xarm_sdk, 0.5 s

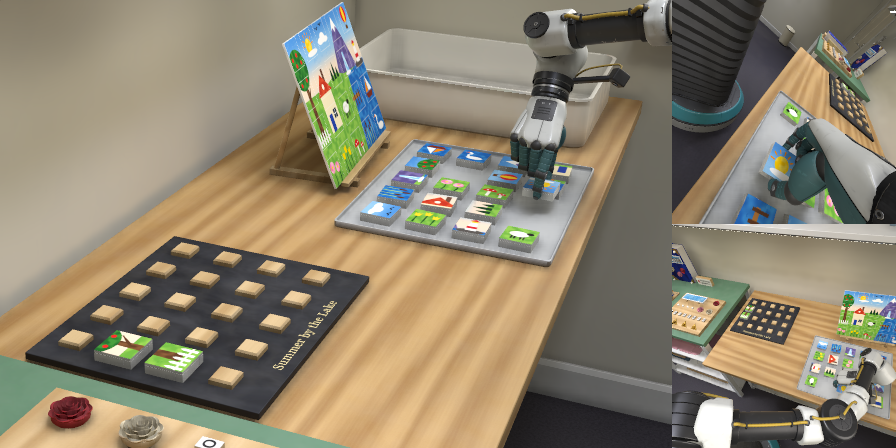R 252 -612 46, 0 0 -100, 38 92 0, 29, tips 15 16 124, 15 77 125, 6 45 64, -10 43 56, -22 42 51. Base. Camera 585 958 686, 0 -91 -42, -100 -1 3
arm.set_servo_cartesian([252.0, -611.7, 46.2, -179.8, 0.0, 157.7])
arm.set_gripper_position(259)
arm.move_thumb(15.0, 16.4, 124.3)
arm.move_index(14.6, 76.9, 125.4)
arm.move_middle(6.3, 44.5, 63.8)
arm.move_ring(-10.4, 42.5, 56.5)
arm.move_little(-21.8, 41.7, 51.2)
base.move(0.0, 0.0, 0.0)

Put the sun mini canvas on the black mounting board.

arm.set_servo_cartesian([251.7, -609.6, 69.5, -179.9, 0.0, 157.7])
arm.set_gripper_position(121)
arm.move_thumb(15.2, 24.6, 123.3)
arm.move_index(15.5, 68.9, 124.4)
arm.move_middle(6.3, 44.6, 63.8)
arm.move_ring(-10.4, 42.5, 57.5)
arm.move_little(-21.1, 40.8, 51.8)
base.move(0.0, 0.1, 0.0)
